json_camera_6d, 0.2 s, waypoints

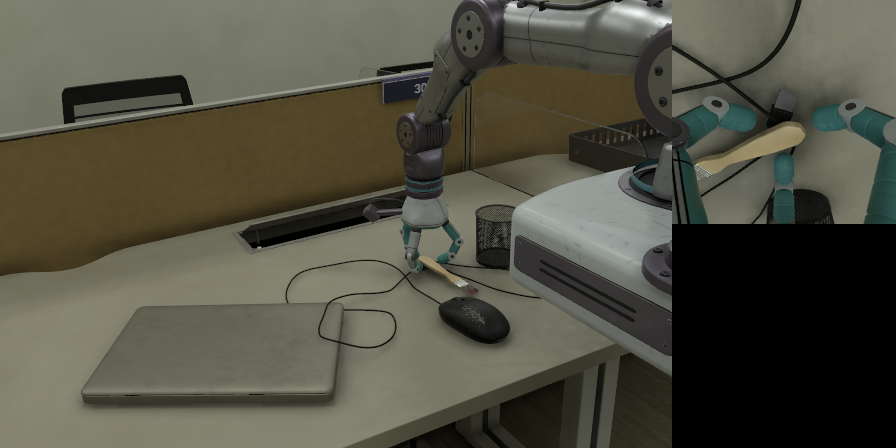R 149 67 1099, 6 92 39, 51 -36 78, 41, tips 0 -27 111, 24 14 111, -24 14 111. Camera 500, -6 -92 -38
{"arm": {"position": [0.149, 0.067, 1.099], "rotation": [-0.859, -0.147, 0.490, 0.508, -0.363, 0.781], "gripper": 0.041, "thumb": [0.000, -0.027, 0.111], "index": [0.024, 0.014, 0.111], "middle": [-0.024, 0.014, 0.111]}}

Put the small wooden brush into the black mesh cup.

{"arm": {"position": [0.149, 0.069, 1.099], "rotation": [-0.861, -0.145, 0.488, 0.505, -0.364, 0.783], "gripper": 0.035, "thumb": [0.000, -0.022, 0.112], "index": [0.019, 0.011, 0.111], "middle": [-0.019, 0.011, 0.111]}}
